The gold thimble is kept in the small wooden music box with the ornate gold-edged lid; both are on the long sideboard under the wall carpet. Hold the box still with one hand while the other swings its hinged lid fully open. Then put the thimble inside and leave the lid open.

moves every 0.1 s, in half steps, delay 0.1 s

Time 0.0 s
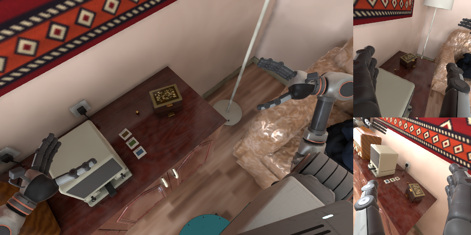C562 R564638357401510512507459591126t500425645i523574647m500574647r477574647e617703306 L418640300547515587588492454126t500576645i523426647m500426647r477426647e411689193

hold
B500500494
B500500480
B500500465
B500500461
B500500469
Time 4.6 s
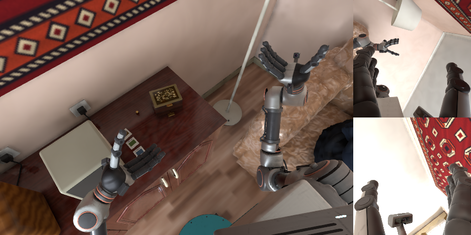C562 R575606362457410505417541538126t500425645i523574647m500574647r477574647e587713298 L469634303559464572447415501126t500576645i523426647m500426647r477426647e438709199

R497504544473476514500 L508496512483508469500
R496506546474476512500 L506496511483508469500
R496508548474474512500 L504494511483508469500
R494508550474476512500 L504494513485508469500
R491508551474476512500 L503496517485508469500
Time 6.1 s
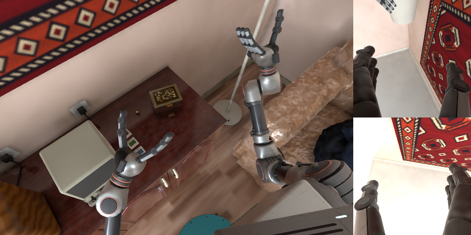C562 R564617405467418547413507451126t500425645i523574647m500574647r477574647e587710306 L472631316542455579411496545126t500576645i523426647m500426647r477426647e437709205

R468528545472474509500 L503504519483510469500
R466528545470476507500 L505506519485508471500
R464530543470476507500 L505508519485508471500
R463532540470476507500 L505506519483510469500
R461534538470476507500 L505508519483510469500
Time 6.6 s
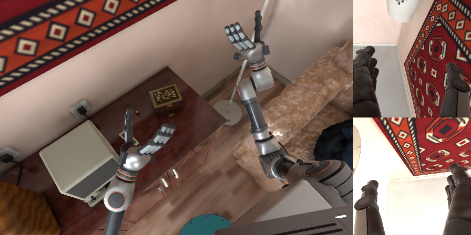C562 R554626418460431560429482432126t500425645i523574647m500574647r477574647e592708312 L473633322536456582421532552126t500576645i523426647m500426647r477426647e429704209

R459534538471478505500 L505510519483510471500
R457536535471478505500 L505510517483510471500
R456536531469476505500 L505510517483508471500
R457538529469476505500 L507512519483508471500
R457538527469478505500 L509514520481508470500e481482519
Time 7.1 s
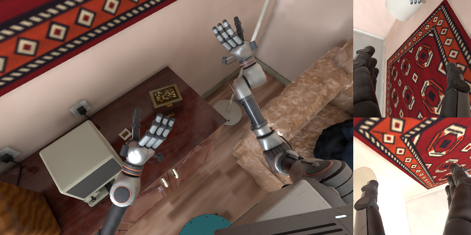C562 R542636428450446567447458426126t500425645i523574647m500574647r477574647e597704317 L474636328531460586438561550126t500576645i523426647m500426647r477426647e422699213

R455540525469478505500 L509516520481508468500e485486518
R454540523469478505500 L509516520483508469500
R454540519469478505500 L509516518483508471500
R455542517469478505500 L511516518481506470500
R453540514467480504500 L511518518481506470500
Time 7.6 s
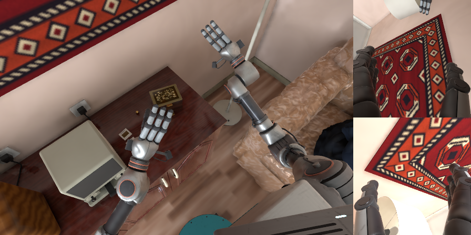C562 R529648434438462569465435433126t500425645i523574647m500574647r477574647e601700323 L477640333527467590463583541126t500576645i523426647m500426647r477426647e421697218

R454542510467480503500 L511520518483506469500
R454544506467480503500 L511520518483506469500
R455542504467480503500 L511520516481506470500
R455542502467480503500 L513520516481506470500
R455542501467480503500 L513522516481504470500e512502514
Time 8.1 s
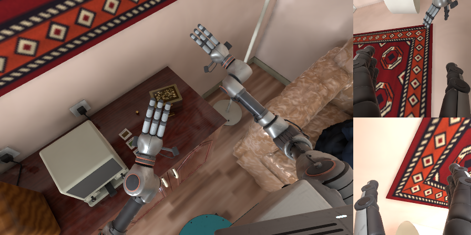C562 R516660436427481566478416451126t500425645i523574647m500574647r477574647e606693331 L480646338524475594492596527126t500576645i523426647m500426647r477426647e426699221

R456542499465480500500 L513524516481504470500e514504515
R458540495465482500500 L516524515481504468500e518508513
R461542493465482500500 L516526515481504468500e522508514
R463540492465482500500e514456535 L513524516481502470500e522508514
R469536493468486499500e513456533 L511522516480500472500
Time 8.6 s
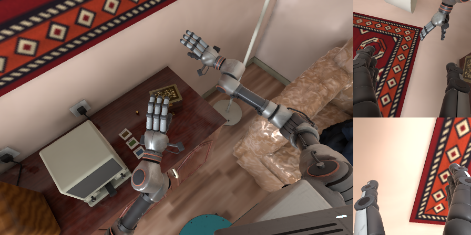C562 R504671435417499556486404477126t500425645i523574647m500574647r477574647e610682340 L484653343522486597521597510126t500576645i523426647m500426647r477426647e431702225

R481522495478490498500e508468522 L509514510487500484500
Re506484511
R498498498 L498500500500500500500
hold
hold
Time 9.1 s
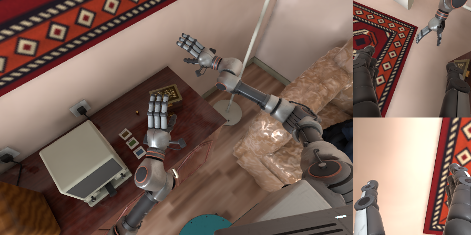C562 R501674434415504552487402486126t500425645i523574647m500574647r477574647e611679342 L485654344521489597528596504126t500576645i523426647m500426647r477426647e432702226

R487516496486494500500 L505510509492500486500
R473530491472488499500 L509520518484498473500
R473532489464486500500e509428542 L506524523481496470500
R478532488462488498500e510412546 L504524527481496470500
R483530491464488496500e503414543 L502520527481494470500
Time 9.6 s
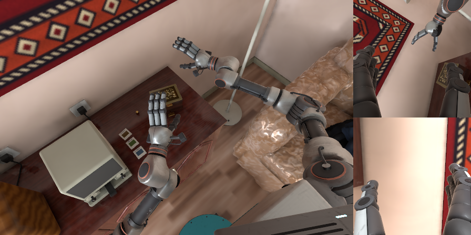C562 R496680432411514543488401506126t500425645i523574647m500574647r477574647e612670348 L486659348518497598545589495126t500576645i523426647m500426647r477426647e437704228

R487528492464490496500e491450527 L497520528481492470500
R486522487462488496500e484484511 L495520530481490470500
R488522488460488495500 L495518530481490470500
R492516486462490496500 L491518529483488471500
R494514487462490496500 L491518529483486471500
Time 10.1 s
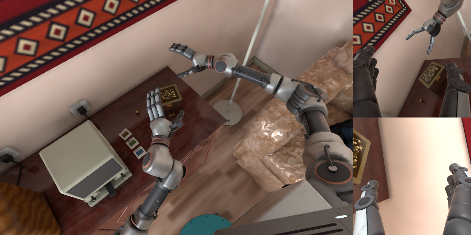C562 R492688428408530525482410541126t500425645i523574647m500574647r477574647e608659355 L484665357511511599571568485126t500576645i523426647m500426647r477426647e450706235

R496514487462492496500 L491518529482484473500
R498512486462492496500 L489518527482482473500
R502510486462492496500 L487518526484482473500e547498524
R504506487462494496500 L485518526486480473500e544494526
R506502487463494494500 L485516526486480473500e544492526
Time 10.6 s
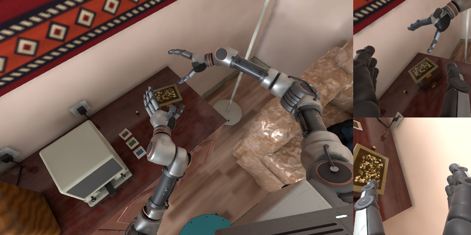C562 R492691424408538506476431568126t500425645i523574647m500574647r477574647e603658357 L481670364500525597589544489126t500576645i523426647m500426647r477426647e463705242

R508500487463494494500 L484516524486478473500e532488528
R510496488462494496500 L484516522486476475500e515486529
R512492488462494496500 L480514521488476476500e507484532
R514490488462496496500 L480514521490476476500e503482529
R516486489462496496500 L481512519490474478500e501480529
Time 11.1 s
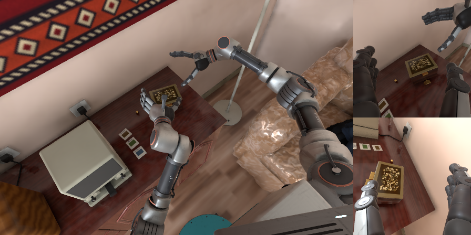C562 R496690420410541488470460587126t500425645i523574647m500574647r477574647e599655359 L476675370487537592598521505126t500576645i523426647m500426647r477426647e467702250

R518482489462496496500 L479514515492472478500e499480528
R518480491462496496500 L477512514492472478500e497480528
R519480493464496496500 L480510513493474481500e495478528
R517478493468496497500 L480508511495474483500e492480525
R513482494474498498500 L485508508496480487500e490484521
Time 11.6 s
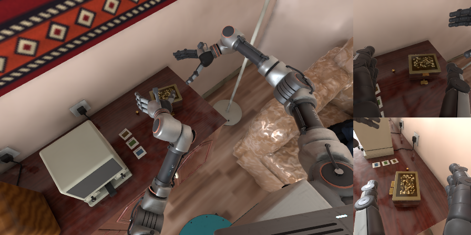C562 R501685417412537471466492594126t500425645i523574647m500574647r477574647e595651361 L470678374473548584596503529126t500576645i523426647m500426647r477426647e466696257

R509488495484498497500 L491504505497488491500e494488513
R504494499492498499500 L495500503498494498500e497492508
L498500502498498500500
L500502500
hold
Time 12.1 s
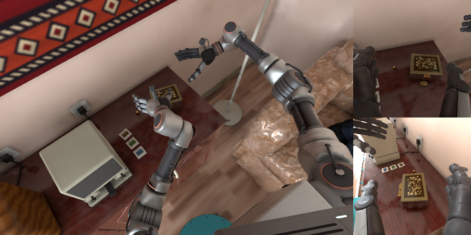C562 R502683417412536468465500594126t500425645i523574647m500574647r477574647e594650361 L468679375470550581594500535126t500576645i523426647m500426647r477426647e465694259

hold
R502506500e502504500 L500506500e498506500
R500516500e502514500 L500516500e498516500
R500528500e502526500 L500526500e500528500
R500538500e502538500 L500536500e500538500
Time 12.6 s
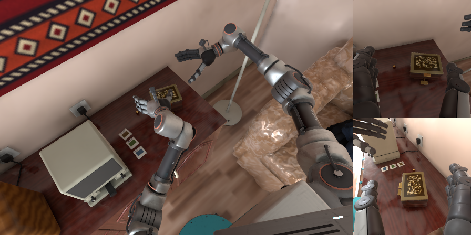C562 R502685416412536468465500594126t500425645i523574647m500574647r477574647e594651361 L469681374470550581594500535126t500576645i523426647m500426647r477426647e465696259

R500546500e500544500 L500546500e500544498
R500552500e496548499 L500554500e501546494
R500548500e496544499 L498548500e501544496
R500542500e500542500 L498542500e500542498
R500540500e502540500 L500540500e500540500
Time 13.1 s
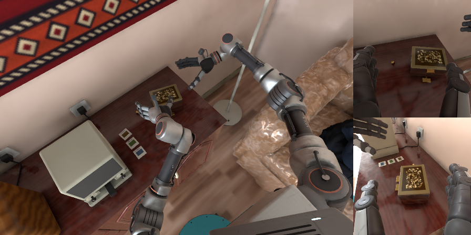C562 R502699417412536468465500594126t500425645i523574647m500574647r477574647e594665361 L468695374470550581594500535126t500576645i523426647m500426647r477426647e465710258

R500542500e500540500 L502542500e500540500
R500538500e500540500 L500538500e500540500
R500540500e500540500 L500540500e500540500
R500538500e502540500 L500538500e500540500
R500540500e500540500 L500540500e500540500
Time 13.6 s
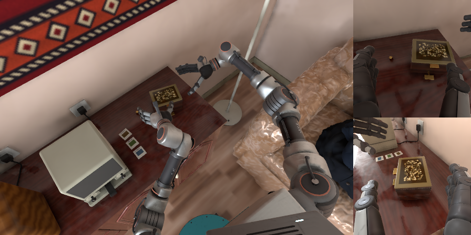C562 R502710416412536468465500594126t500425645i523574647m500574647r477574647e594676361 L468706374470550581594500535126t500576645i523426647m500426647r477426647e465721258

R500542500e500540500 L500540500e500540500
R500542500e500540500 L500542500e500542500
R500540500e502542500 L500540500e500542500
R500540500e500542500 L500540500e500542500
R500540500e500542500 L500540500e500540500
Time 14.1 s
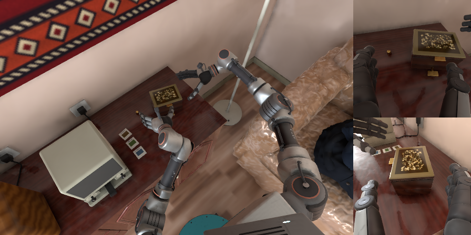C562 R502722416412536468465500594126t500425645i523574647m500574647r477574647e594687361 L468717374470550581594500535126t500576645i523426647m500426647r477426647e465732258

R500540500e500540500 L500540500e498540500
R500542500e500540500 L500542500e498540500
R500538500e502540500 L500538500e500540500
R500528500e504536501 L500530500e499538504
R500516500e504524501 L500518500e499526506
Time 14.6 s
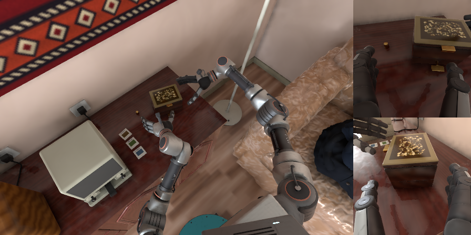C562 R502731416412536468465500594126t500425645i523574647m500574647r477574647e594696361 L468727374470550581594500535126t500576645i523426647m500426647r477426647e465741258

R500506500
L500500500
hold
hold
R498504500 L500502502
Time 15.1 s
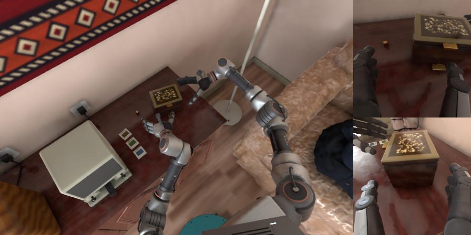C562 R502732416412536468465500594126t500425645i523574647m500574647r477574647e594699361 L468728374470550581594500535126t500576645i523426647m500426647r477426647e465744259

R490508496 L496504510
R483512493 L493508519
R479516492 L492510525
R477518492 L491508527
R475518490 L492504523
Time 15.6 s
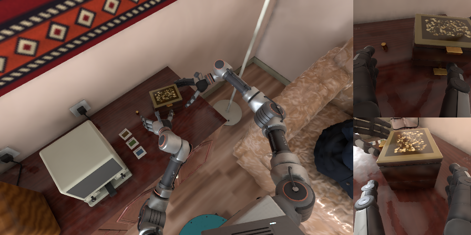C562 R497735415412536468465500594126t500425645i523574647m500574647r477574647e592701361 L467730380470550581594500535126t500576645i523426647m500426647r477426647e465742261

R473516489 L493502519
R477514492 L493502517
R481512493 L493502515
R489508494 L497500508
L500500502
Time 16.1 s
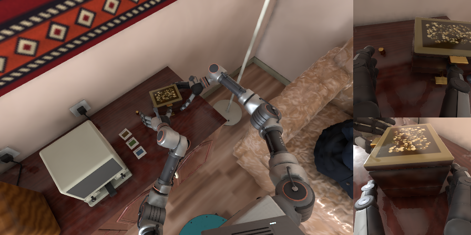C562 R492739413412536468465500594126t500425645i523574647m500574647r477574647e589703360 L465731384470550581594500535126t500576645i523426647m500426647r477426647e465740264

hold
Rt500503500i500497500m500497500r500497500
Rt500505500i500495500m500495500r500495500
hold
Rt500504500i500496500m500496500r500496500
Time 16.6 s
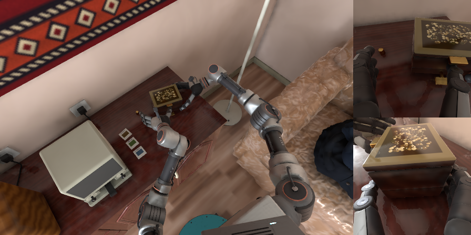C562 R492739413412536468465500594124t500428645i523570647m500570647r477570647e589703360 L465731384470550581594500535126t500576645i523426647m500426647r477426647e465740264

Rt500503500i500496500m500496500r500496500
Rt500503500i500496500m500496500r500496500
Rt500503500i500496500m500496500r500496500
Rt500503500i500496500m500496500r500496500
Rt500503500i500496500m500496500r500496500
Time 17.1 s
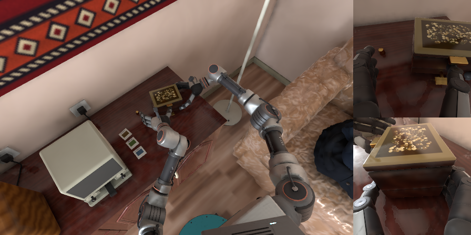C562 R492739413412536468465500594112t500433646i523563647m500563647r477563647e589703360 L465731384470550581594500535126t500576645i523426647m500426647r477426647e465740264

Rt500503500i500496500m500496500r500496500
Rt500503500i500496500m500496500r500496500
Rt500499500i500501500m500501500r500501500
Rt500505501i500498500m500498500r500498500
Rt500511502i500495501m500495501r500495501
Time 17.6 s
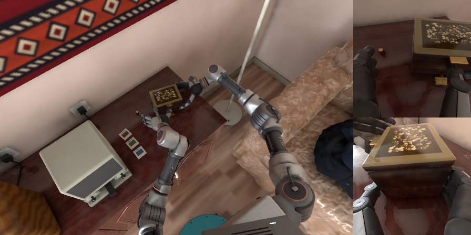C562 R492739413412536468465500594109t500435645i523561647m500561647r477561647e589703360 L465731384470550581594500535126t500576645i523426647m500426647r477426647e465740264

Rt500514502i500493501m500493501r500493501
Ri500493501m500493501r500493501
Rt500514501i500491501m500491501r500491501
hold
hold
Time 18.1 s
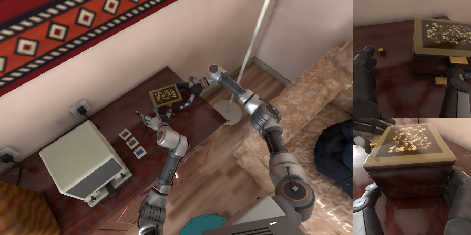C562 R492739412412536468466500594105t500437645i523560647m500560647r477560647e589703360 L465731384470550581594500535126t500576645i523426647m500426647r477426647e465740264

L500488500502500500500
L500474502t500499500
L499464504502500500500e494486511
L499460506504500501500e487482514
L496454513506500503500e472474520
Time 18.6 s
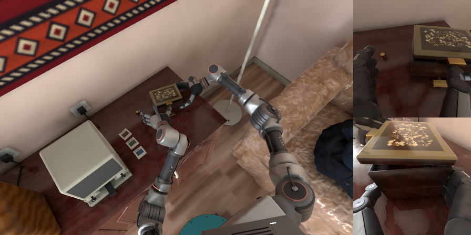C562 R492739413412536468466500594105t500437645i523560647m500560647r477560647e589703360 L465725384470549582594500534126t500575645i523426647m500426647r477426647e464738265

L492450525508500503500e469464527
L486446536508500503500e480460531
L484446546510500502500t500501500e492458533
L481446550510500502500e497456532
L479450551510500504500e497454530
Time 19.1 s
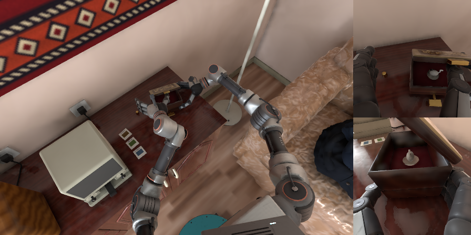C562 R492739413412536468466500594105t500437645i523560647m500560647r477560647e589703360 L461709395469541586594500534126t500576645i523426647m500426647r477426647e459726274

L478458555511500504500e499454530
L478468557511500504500e501456529
L481480554510500504500e504460525
L484488544508500501500t500499501e505466519
L488496533506500501500
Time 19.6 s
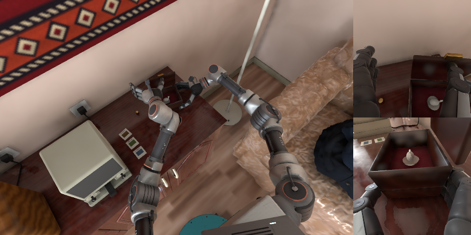C562 R492739413412536468466500594105t500437645i523560647m500560647r477560647e589703360 L456701409467533589594500535126t500576645i523426647m500426647r477426647e460714281

L490500525
L492502521502500500500
L493502517502500500500
L496500510
Lt500499500
